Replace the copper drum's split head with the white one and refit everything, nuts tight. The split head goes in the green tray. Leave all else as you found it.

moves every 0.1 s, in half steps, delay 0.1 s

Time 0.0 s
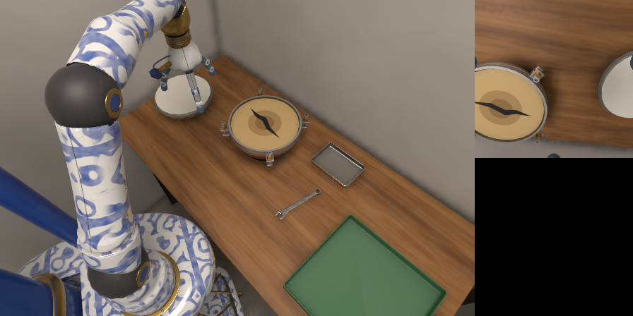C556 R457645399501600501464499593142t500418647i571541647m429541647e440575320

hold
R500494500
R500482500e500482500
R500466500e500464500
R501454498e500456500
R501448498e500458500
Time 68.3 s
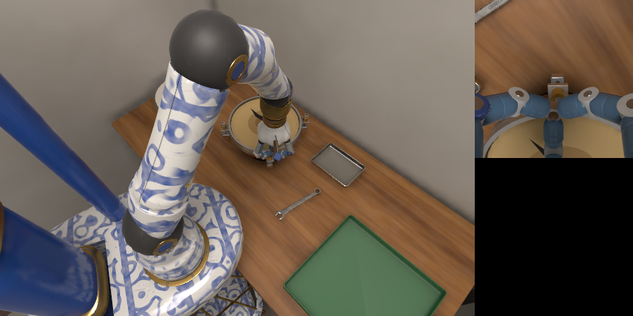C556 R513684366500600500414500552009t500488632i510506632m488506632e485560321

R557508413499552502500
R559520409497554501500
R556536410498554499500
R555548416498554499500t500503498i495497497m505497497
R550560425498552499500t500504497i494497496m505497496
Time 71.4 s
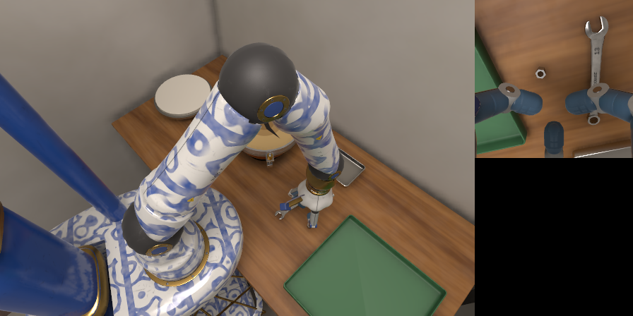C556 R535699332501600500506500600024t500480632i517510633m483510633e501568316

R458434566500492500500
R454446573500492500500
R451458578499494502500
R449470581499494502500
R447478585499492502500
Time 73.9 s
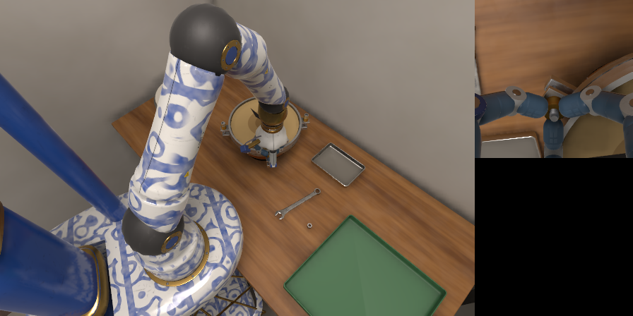C556 R510694372500600500492500600012t500486631i512507632m488507632e483566335

R500480500
R500472500
R498468499
R488466504500508500500
R472464509500520500500
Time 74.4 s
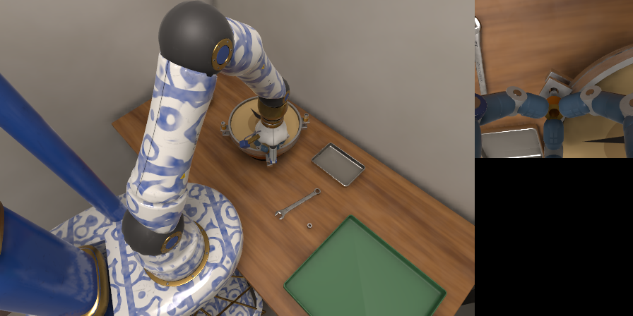C556 R509687373500600500495500600012t500486632i512507632m487507632e480562331

R447472515498534499500
R424486522498546499500i493496496m506497496
R411500528500552500500t500504498i492495495m507496495
R407510526499554502500t500505497i492495494m508496494
R405520527499556502500
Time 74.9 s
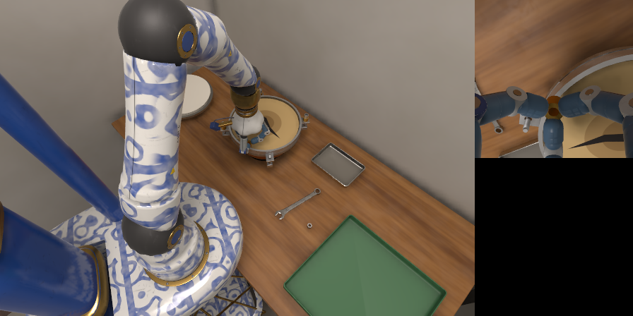C556 R492683378501600500532500595012t500486632i512506632m487507632e470559332

R407530526500556500500
R413540525500554500500
R417548523500556500500
R425560520500556500500
R433570518502554501500
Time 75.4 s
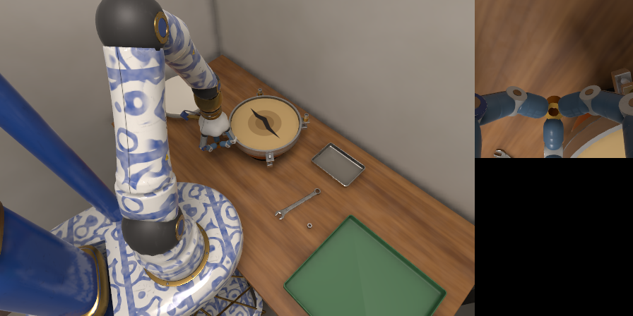C556 R466696386500600499579500562012t500486632i512506632m488507632e455565346

R450580514502554501500
R464584509500552500500
R478578506502544501500
R490568501502534501500
R498550499502520501500
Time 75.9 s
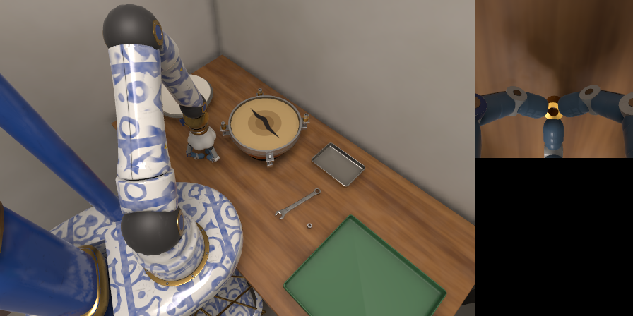C556 R457717389500600499598500522012t500486632i512506632m488507632e449580362

R500532500t500504497i493497495m506497496
R500516500502502501500t500502499i497499498m502499498
Rt500499500i501500500m499500500
R501500498i501501500m499501500
Rt500497500i502501500m498501500
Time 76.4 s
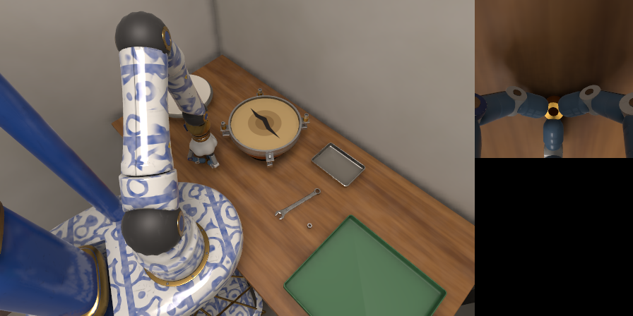C556 R457722389500600500598500519013t500485632i513506632m487507632e450583365

Rt500496500i504502500m497502500
Rt500496500i505503500m496502500
Rt500497500
Rt500498501m498502501
Rm499501501
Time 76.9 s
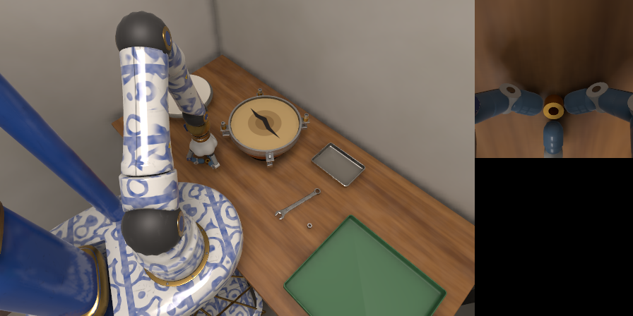C556 R457722389500600500598500519025t500480633i518510632m483510633e450583365

hold
Ri500501500
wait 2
R500470500
R502438501
R502414501
R502404501498508499500t500501500i498499500m501500500
R506400506499538497500t500503499i497499499m503498499
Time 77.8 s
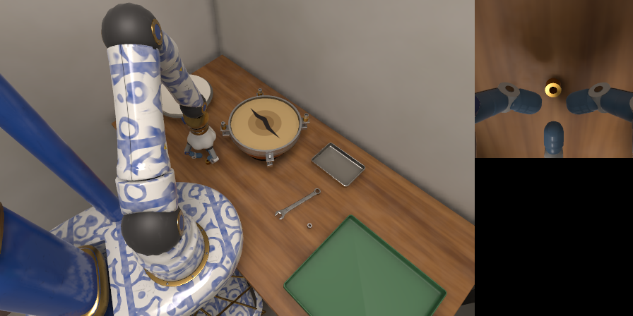C556 R457707389500600501598500518025t500480633i518510632m483510633e447571353

R513398513499570497500t500501500i499499500m501499500
R527406525498586499500
R541420541498590499500
R554442553497590498500
R560466559497586498500
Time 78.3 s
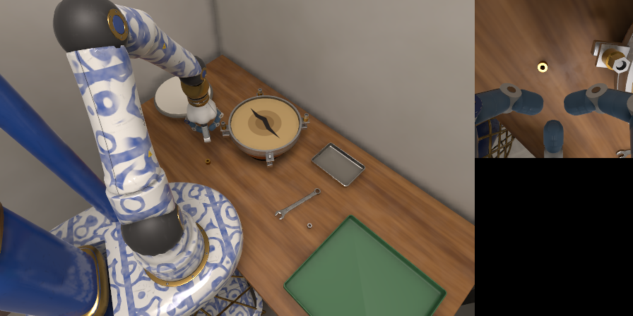C556 R463685394500600501591501458021t500481633i517509632m484509632e442563343

R549498548498568499500
R533518531501546498500
R517516515501522498500
hold
hold
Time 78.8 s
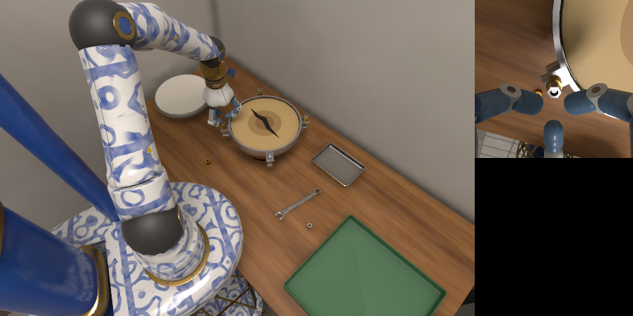C556 R474683404500600499556499417021t500481633i517509632m484509632e442570351

hold
R500518500
R500536500t500502500i498499500m502499500
R500538500502500501500t500505500i496498500m504498500
R500530500m504498500
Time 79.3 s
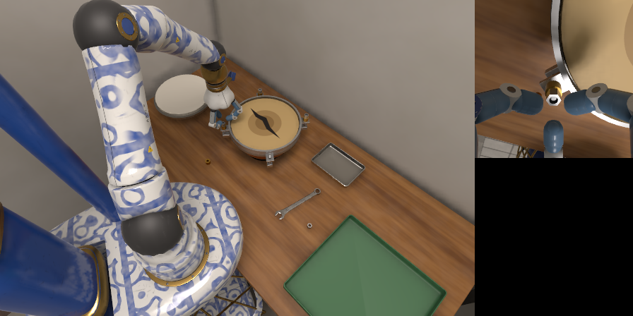C556 R474687404500600500557500418021t500481633i516509632m484509633e442571354

Rt500505500i496498500m504498500
R501504498t500504500i496498500m504498500
Rt500504500i496498500m501500500
Rt500500499i499500500m501500499
Rt500502498i497499498m504498498
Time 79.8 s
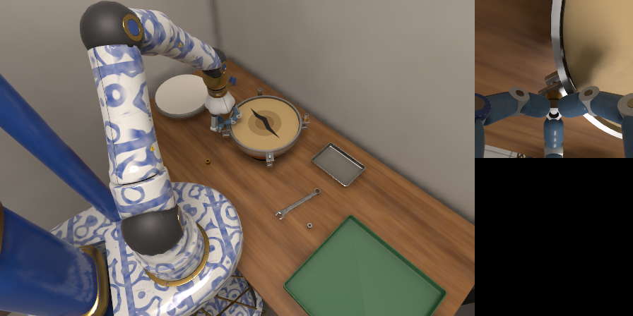C556 R474691404500600500557500418010t500487633i511506633m488507633e443573355

Rt500504497i495497496m507496496
R500500500500492500500m506497496
R500500500500450500500i496498497m505497497
R500500500500406500500t500503498
R500498500501386503500t500503498e531490495
R500498500501382503500t500504497i495497496m506497496
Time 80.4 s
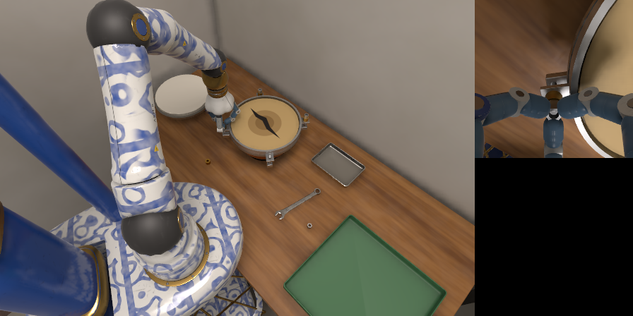C556 R474691404500600500589500453009t500488632i511506632m489506632e446572355

R501498498502384501500
R501498498502382501500t500505497i494496496m507496495
R500498500499382502500
R502498501499384502500
R502498501501384503500
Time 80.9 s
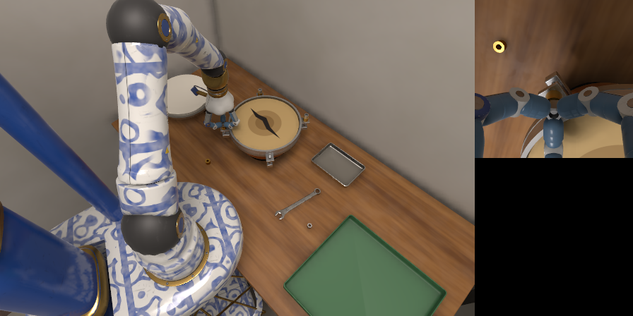C556 R474691404500600500573500569008t500488632i511506632m489506632e457570352

R500498500502384501500
R500498500502384501500
R502498501501384503500
R503498499501384503500
R503496499502384501500
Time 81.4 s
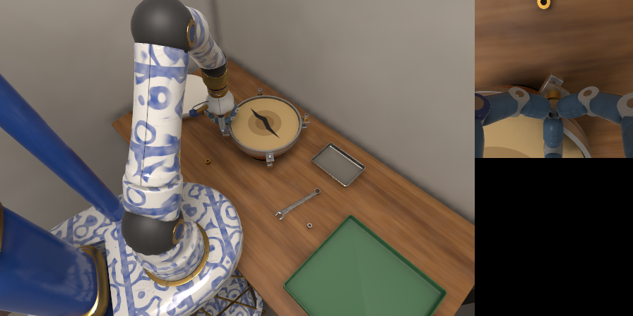C556 R474691404500600500469500595008t500488632i511506632m490506632e468570350

R502496501502384501500
R502498501500384500500e530506492
R502496501500384500500
R502496501502382501500
R502496501502384501500
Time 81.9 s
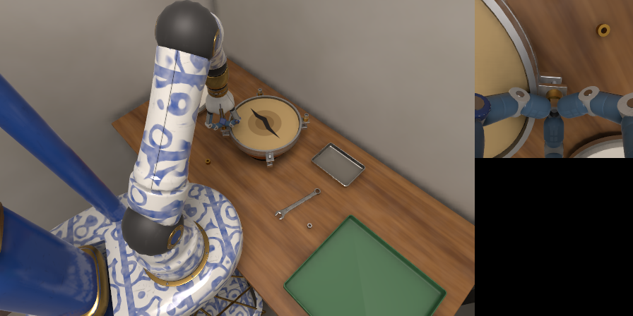C556 R474691404500600500403500525008t500488632i511506632m490506632e475571348

R503498499502390501500t500503498i495497496m504497498
R503498499502412501500t500501500i498499499m501499499
R503498499500438500500t500499501i501500500m499500500
R500500500500468500500t500497501m499500499
R500502500500490500500t500496500i502500500m499501499
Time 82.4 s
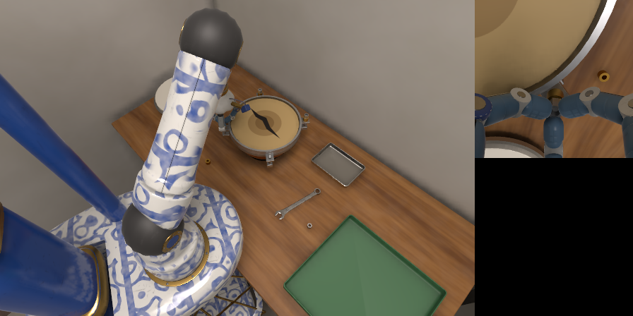C556 R474690404500600500417501445010t500488633i512507633m488506633e484573346

Rt500496500i503501500m498501500
Rt500496500i504501500m497502500
R500500500500502500500t500498500i503501500
R500500500499536502500t500499500i501501500
R498500499499584502500
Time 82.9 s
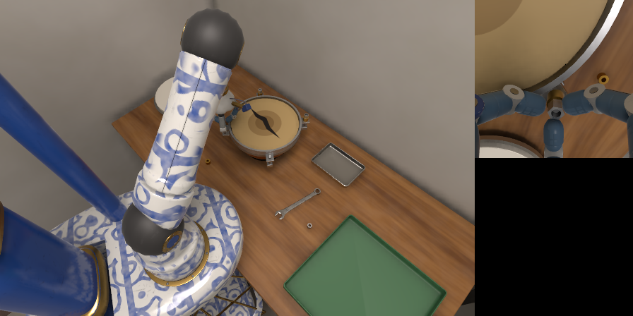C556 R474691404500600500415500448018t500483633i516508633m486508632e484574346

R498500499498610499500t500499500
R499500497497618498500e453488512
R500500500498616499500
R500500500498616499500
R501502498498618499500
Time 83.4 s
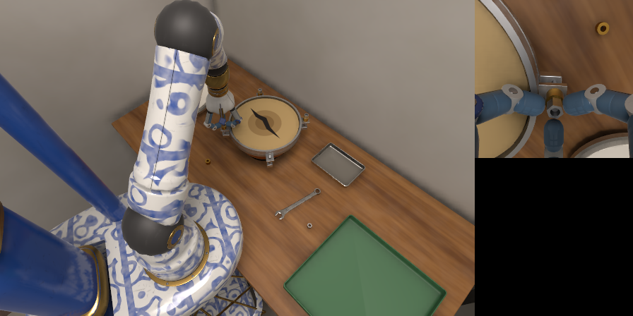C556 R474691404500600500418500557019t500482632i515509633m485508632e473570349

R500500500498618499500
R498500499498616499500
R498500499498616499500
R501500498498618499500
R501500498498616499500
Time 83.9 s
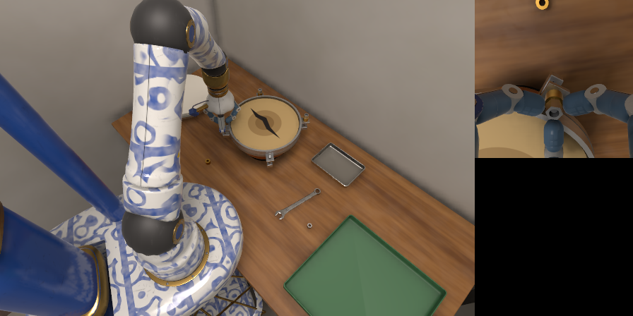C556 R474691404500600500517500599019t500482632i515509633m485508632e464570351

R500502500498618499500
R500502500499618497500
R500500500499618497500
R499500497499616497500
R500500500499616497500e457506509
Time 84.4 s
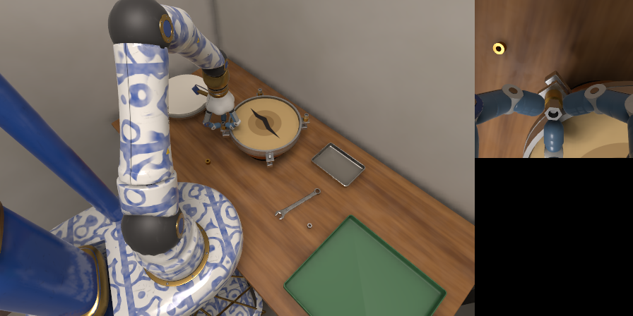C556 R474691404500600500596500528019t500482632i515509633m485508632e454570353

R500500500498618499500
R500500500501618498500
R501500498499616497500
R498500499498614499500
R499500502499616497500t500501500i499500500
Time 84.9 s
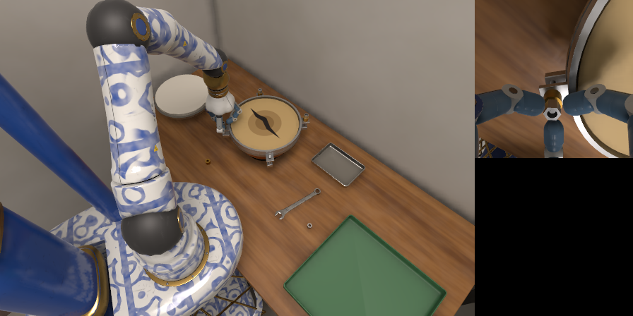C556 R474691404499600500567500425019t500482632i515509633m485508632e444573355

R500500500499606497500t500505500i496498500m504498500
R500500500501586498500
R501500498500554500500t500505500i496497500
R501500498498522499500t500499500i496497500m499500500
Ri495497500
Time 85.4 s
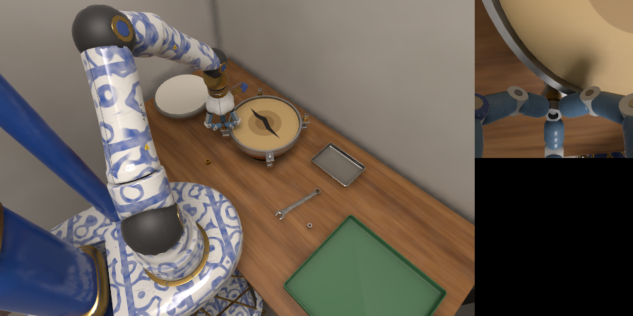C556 R474691404500600500506500400011t500486633i511506633m488507633e438575357

Rt500502498i498499498m503498498
R498500499500498500500t500504498i497498496m505497497
R498500499502464501500i498499497m505498498e505496499
R500500500502416501500i496498497m504498498
R500498500500390500500t500504498m504498498
R500498500499382502500i495497497m505497498
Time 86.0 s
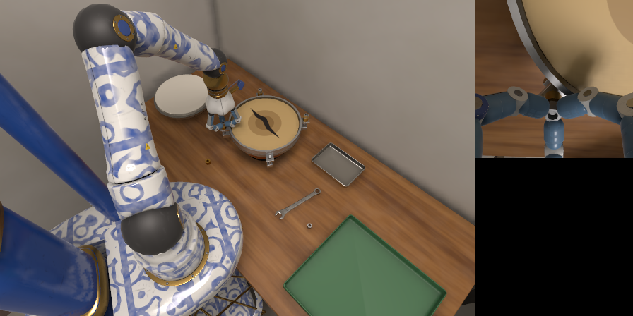C556 R474691404500600500536500407010t500487632i511506632m489507632e440574356

R499498497501382503500t500505497i494497496m506497496
R499498497501382503500i493497496m506496496
R501498498502382501500t500505497i493497495
R501498498502384501500
R501498498501384503500
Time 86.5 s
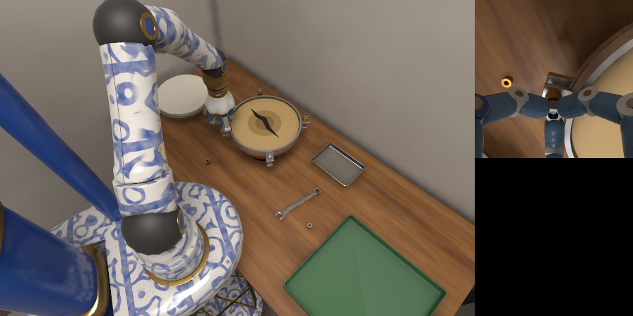C556 R474691404501600500600499504009t500487632i511506632m490507632e452570353

R501498498501384503500
R501498498501384503500
R501498498502382501500
R501496498502382501500
R502496497502382501500
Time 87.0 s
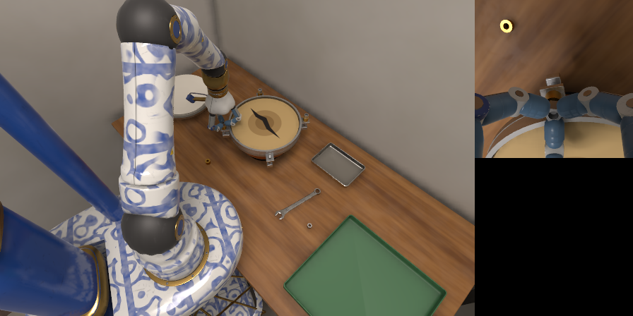C556 R474691404500600500550500586009t500487632i511506632m490507632e461569351

R501498498502384501500e530502492
R501496498500384500500
R501496498500382500500
R503496499501384503500
R503496499501384503500
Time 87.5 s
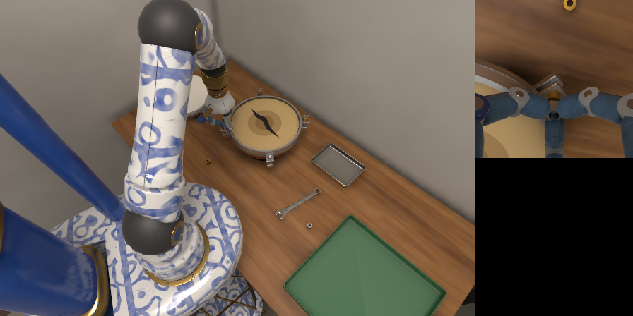C556 R473691404500600500435500576009t500488632i510506632m489507632e472570349

R503496499502384501500
R503496499503384499500
R503496499502382501500i494496496
R503494499502394501500t500502499i497498498m503498498
R503494499502412501500t500499500i501500500m501500500
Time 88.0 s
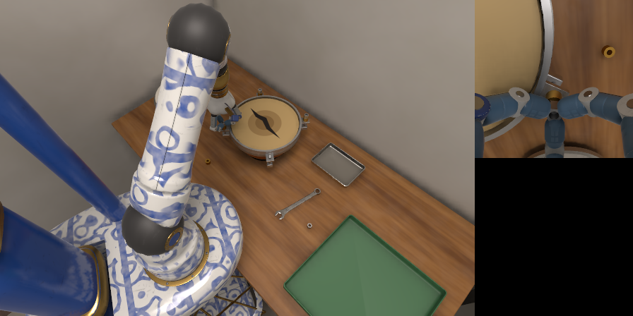C556 R474691404500600500401500485009t500488632i510506632m489507632e480572347

R500496500502444501500m500500499
R500498500500480500500t500498500i502501499m499500499
Rt500497500m499501499
R501500498500500500500t500496500i503501500m498501499
Ri502501500
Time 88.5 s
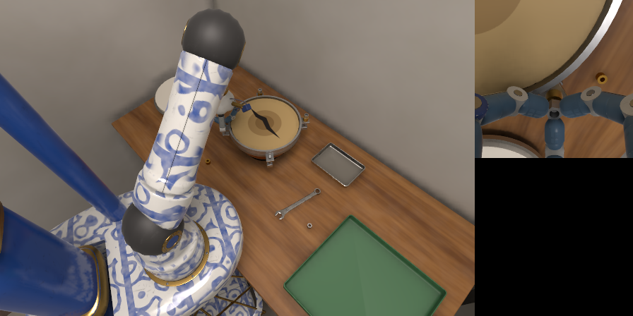C556 R474691404500600500417500444013t500486632i512508632m487508633e485573346

R500500500500502500500t500499500
R500500500500536500500e481494505
R498500499500584500500
R497500501498610499500i501500500
R499500502497618501500t500499500
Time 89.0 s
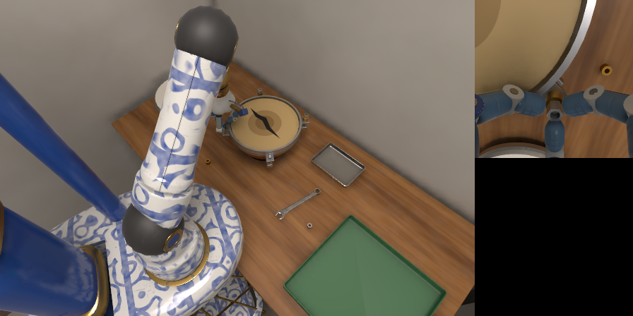C556 R474691404500600501404500472018t500483632i514508632m486509632e481572346

R500500500497616501500
R499500497498616499500
R498500499498616499500
R499500502498618499500
R500500500498618499500
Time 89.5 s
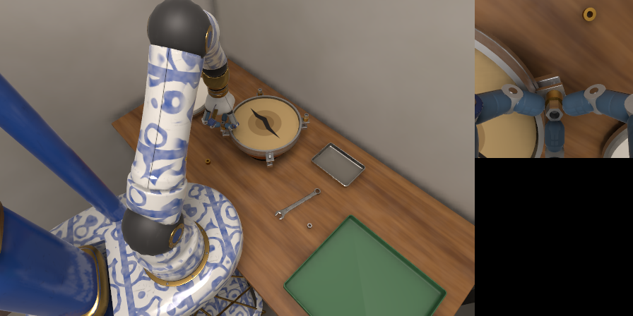C556 R474691404500600500433500574019t500482632i515508632m485509632e471570349

R500500500498618499500
R500500500498616499500
R500500500498616499500
R498500499498618499500
R498500499498618499500
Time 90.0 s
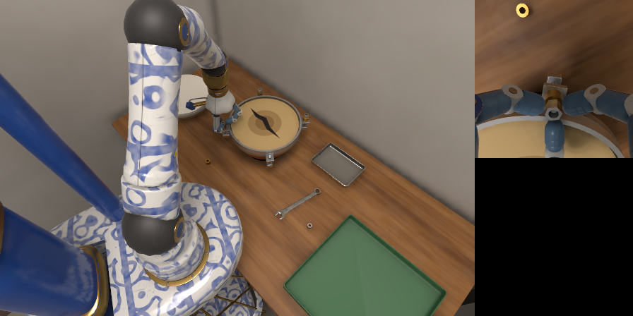C556 R474691404500600500538500593019t500482632i515508632m485509632e462570351

R500500500498618499500e457504509
R500500500499618497500
R500500500499616497500
R500500500499616497500
R500500500499614497500
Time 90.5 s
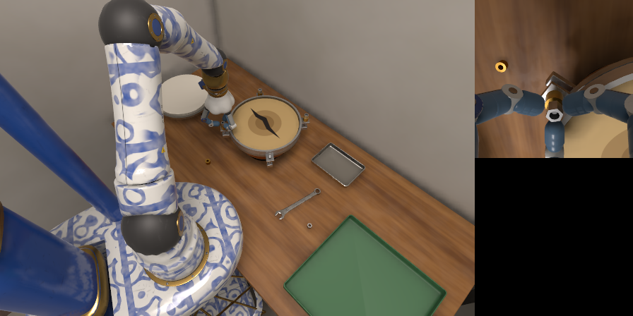C556 R474691404500600500600500494019t500482632i515508632m485509632e449571354

R498500499499616497500
R500500500500616500500
R500500500500618500500t500501500i499500500m500499500
R500500500499604497500t500505500i496498500m503497500
R499500502499586497500
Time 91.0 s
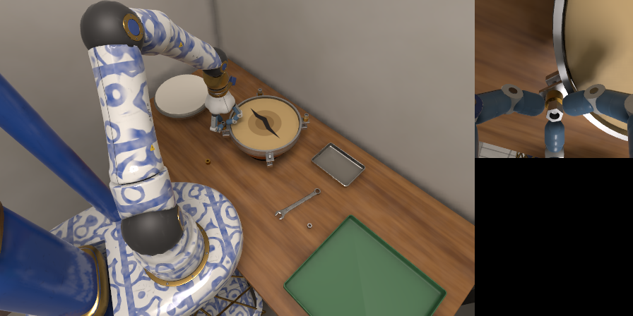C556 R474691404499600500548501412018t500482632i515508632m485509632e442573356

R500500500498554499500t500504500i496498500m504498500
R501500498500522500500t500504500i500500499m504498500
R498500499t500499500i499500499m501500500
Rt500501498i496498497m503498497
R500500500t500503497i493496496m504497496
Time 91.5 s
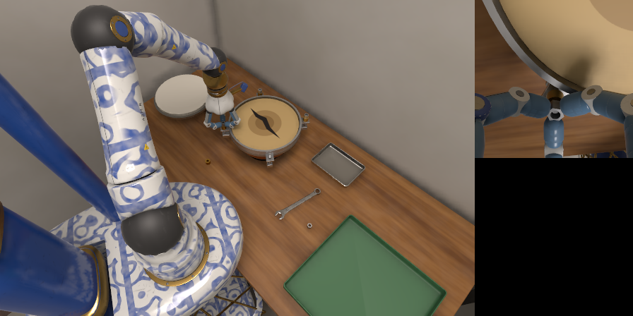C556 R473691405500600500506500400011t500487633i513507633m489507633e437575356

R500500500500464500500m504498497
R500498500500416500500i495497497
R500498500499388502500i495497497
R500498500501384503500t500503498i494496496m505497497
R500498500501382503500i493496496m506497496e533488492
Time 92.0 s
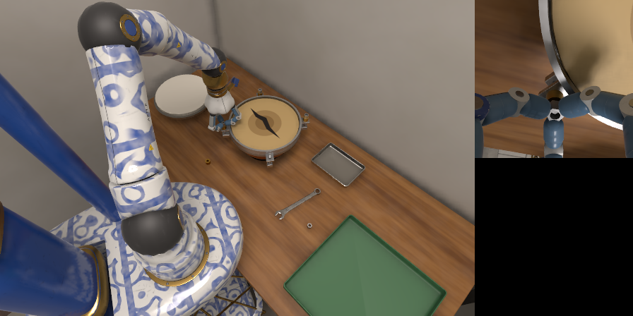C556 R473691404500600500556500417009t500488632i512507632m489506632e442573356

R501498498502382501500
R500498500502382501500t500504498
R500498500501384503500
R500498500501384503500
R500498500501384503500
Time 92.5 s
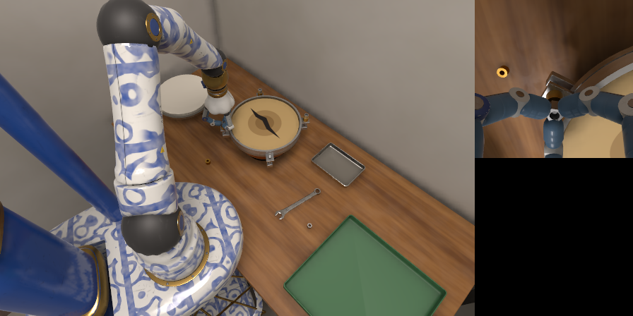C556 R473691404500600500599500515009t500488632i511506632m489506632e452570353

R500498500502384501500
R500498500502382501500
R501498498499384502500
R501496498499384502500
R500496500502384501500
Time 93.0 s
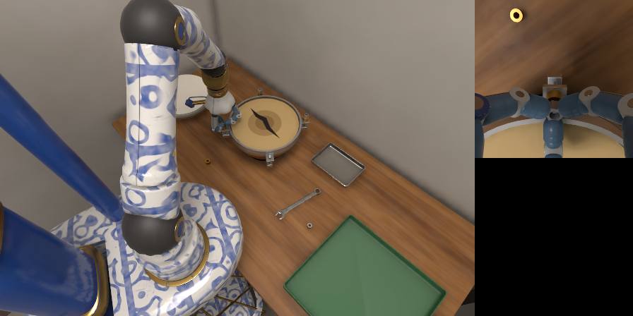C556 R474691404500600500518500598009t500488632i511506632m489506632e464570350

R501498498502384501500e530500492
R501496498501382503500
R501496498501382503500
R501496498502384501500
R501496498502384501500
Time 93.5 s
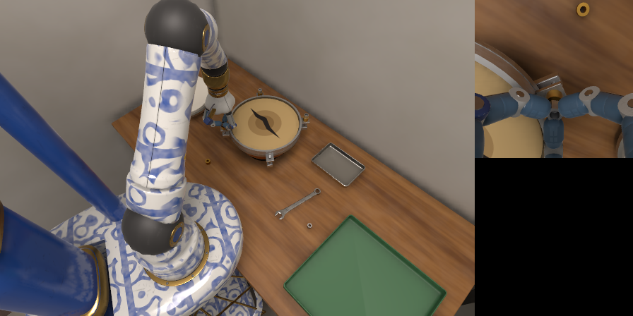C556 R474691404500600500426500568009t500488632i511506633m489506632e472570349

R501496498502384501500m506496495
R501496498502384501500t500503498i495496496m506496496
R501496498502394501500t500501499i498498498m503498498e527506490
R501496498502414501500t500499500i501500500m500501500
R501496498500444500500i501501500m499501500
